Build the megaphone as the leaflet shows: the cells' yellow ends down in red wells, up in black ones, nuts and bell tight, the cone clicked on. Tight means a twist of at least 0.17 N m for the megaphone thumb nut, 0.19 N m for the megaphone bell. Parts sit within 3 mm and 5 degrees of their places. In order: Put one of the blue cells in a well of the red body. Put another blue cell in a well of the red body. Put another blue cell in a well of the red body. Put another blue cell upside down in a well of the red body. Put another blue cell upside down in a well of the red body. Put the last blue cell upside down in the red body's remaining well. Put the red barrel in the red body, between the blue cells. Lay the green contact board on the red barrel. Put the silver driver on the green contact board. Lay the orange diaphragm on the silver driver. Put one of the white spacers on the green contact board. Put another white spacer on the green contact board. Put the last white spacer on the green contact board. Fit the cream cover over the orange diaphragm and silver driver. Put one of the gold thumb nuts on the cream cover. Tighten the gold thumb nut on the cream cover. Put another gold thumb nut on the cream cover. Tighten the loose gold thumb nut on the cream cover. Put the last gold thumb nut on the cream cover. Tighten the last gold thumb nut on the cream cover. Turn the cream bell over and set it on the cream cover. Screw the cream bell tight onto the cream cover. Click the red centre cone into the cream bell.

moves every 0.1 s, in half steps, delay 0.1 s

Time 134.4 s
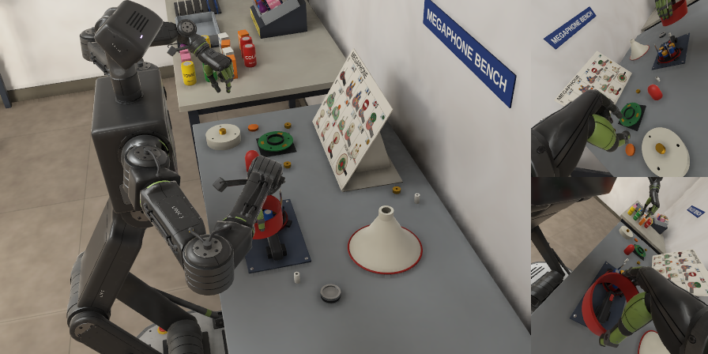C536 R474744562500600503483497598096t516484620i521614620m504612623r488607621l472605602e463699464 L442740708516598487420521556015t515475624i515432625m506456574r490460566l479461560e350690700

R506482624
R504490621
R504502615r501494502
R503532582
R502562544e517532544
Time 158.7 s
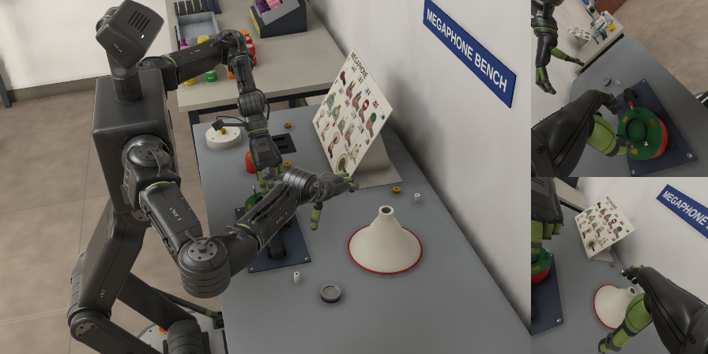C536 R518739546513597518556478580096t516479619i522614620m505616620r487592618l472604602e453698458 L475756594502600501473500596060t515491624i524416626m506416625r490459566l479461559e454696691

Rt502508504m502491505r503447453l507433466
Rt499505502m501494503r502479463l505462454
Rl501492472
Rl500500492
R498500499t499505501i500494501m500495500r500501495l501501496 L498498506498498499500
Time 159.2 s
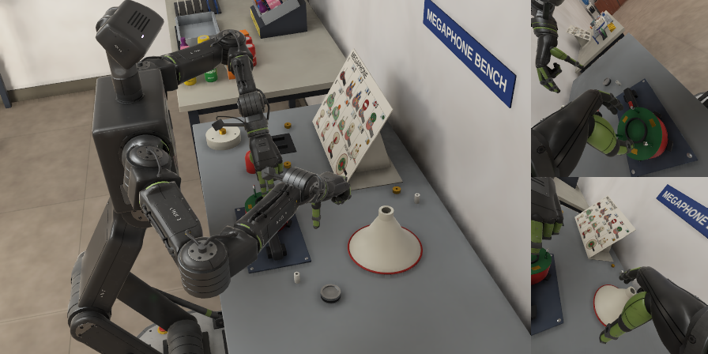C536 R518739546513597518556478580096t516487623i523606624m506606625r490540571l478539563e453698458 L475756594502600501473500596060t515491624i524416626m506416625r490459566l479461559e454696691

R497514487496490501500t499512502i500483502m500488500l501500496 L507492529496490499500e477490523
R496534468491480502500t500512501m500488500 L516484556495482496500
R495556449489470503500t500512500i501495500m500488500r500500499 L524478585493474496500
R495570436486462506500t500508500i501497500m500495500 L531474606491468495500
R493576434484460506500t500502500i500501500m500499500 L537472614491464495500
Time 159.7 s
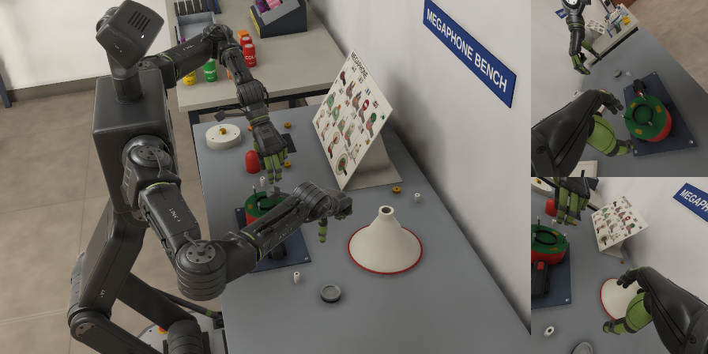C536 R518750536507599512538486591072t515504624i524591626m506591625r490540566l479539560e452700457 L481751611505600496455506589060t515491624i524416626m506416625r490459566l479461559e438694704

R495582434484460504500t500502501i500494500m500496500r500500499 L537472614491464495500
R496584439486464505500t500501500i500498500m500498500r501500500 L537472614491464495500
R497582451489470503500t500506500m500497500r500500499 L537472614491464495500
R498570470491480502500t501515499i499496500m500494499r500500497l500500498 L536472611491464494500
R497552487t500500499i500499500m500499500r499500500l500501500 L533474606493466494500
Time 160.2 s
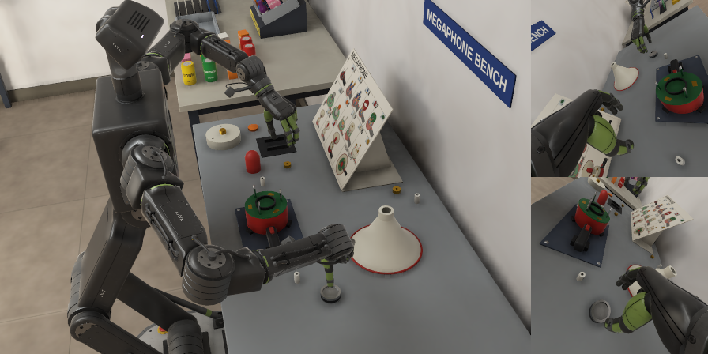C536 R517773521501600502510498599061t515511625i524587626m506586625r490540565l479539559e455706460 L492744641513599489428516568060t515491624i524416626m506416625r490459566l479461559e413693714

R497528497t500494500i500502500m500502501r500500501l500500501 L528476588495472496500e456492509
R498508501m500504501 L518484563494480498500e472494505
Rt500496500m500502500 L509490534e486498505
L501498511e498500501
hold
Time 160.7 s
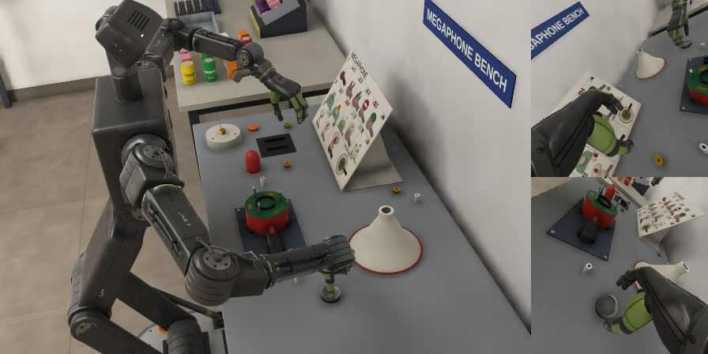C536 R517777521501600501510499600068t515505624i524589626m506589626r490540566l479539560e455707461 L496741656516598487419520555060t515491624i524416626m506416625r490459566l479461559e405692715

hold
R498498499 L498498499501498498500
hold
L498498499500500500500
hold
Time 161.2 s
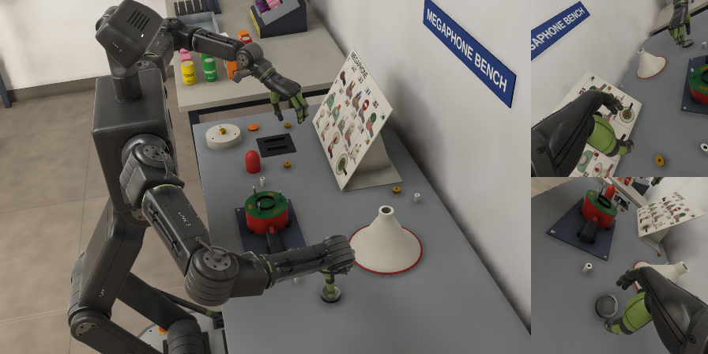C536 R517777521501600501510499600068t515505624i524589626m506589625r490540566l479539560e455707461 L496741656516598488419520555060t515491624i524416626m506416625r490459566l479461559e405692715

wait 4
L499498498
hold
hold
hold
R495512496500498500500t500505500i500496500m500495500
